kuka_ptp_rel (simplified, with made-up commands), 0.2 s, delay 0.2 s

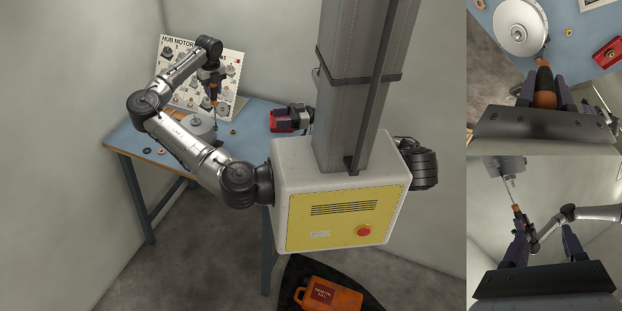R joints 47 28 -56 111 109 -32 -48, 452 60 1008, -2 100 0, -100 -2 0, 56. L joints 102 47 -90 91 99 -99 -115, 563 283 1072, 0 0 -100, 35 -94 0, 29. Torso joints 273. Base. Camera -666 279 1922, 72 -3 -69, -9 -100 -4

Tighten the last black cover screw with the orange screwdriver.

L: PTP_REL {A1 1.03, A2 -0.12, A3 -1.58, A4 -0.11, A5 0.56, A6 0.88, A7 25.28}
L: GRIP(23.1)
